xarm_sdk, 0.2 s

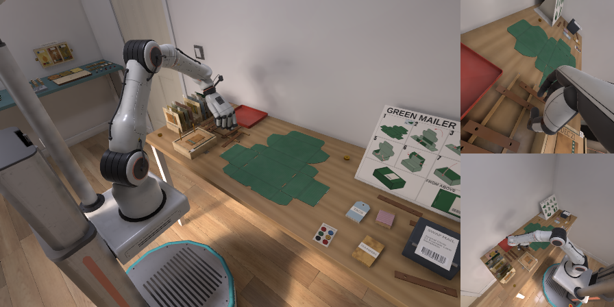R 631 127 62, -1 15 -99, -4 -99 -15, 19, tips 24 38 156, 24 93 156, 9 62 105, -14 58 93, -30 55 85. Base. Camera -144 -701 749, 55 58 -60, 66 -74 -10
arm.set_servo_cartesian([631.1, 126.7, 61.8, -171.4, 0.7, -2.5])
arm.set_gripper_position(116)
arm.move_thumb(23.8, 37.8, 155.8)
arm.move_index(24.2, 93.4, 156.5)
arm.move_middle(9.2, 62.1, 104.8)
arm.move_ring(-14.1, 57.5, 93.5)
arm.move_little(-30.1, 55.1, 84.6)
base.move(0.0, 0.0, 0.0)

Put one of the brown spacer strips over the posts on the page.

arm.set_servo_cartesian([638.4, 129.0, 42.0, -177.6, -0.2, -2.0])
arm.set_gripper_position(140)
arm.move_thumb(23.2, 34.9, 154.4)
arm.move_index(24.2, 92.5, 156.6)
arm.move_middle(9.2, 62.1, 105.9)
arm.move_ring(-14.1, 56.5, 93.5)
arm.move_little(-30.1, 55.4, 84.3)
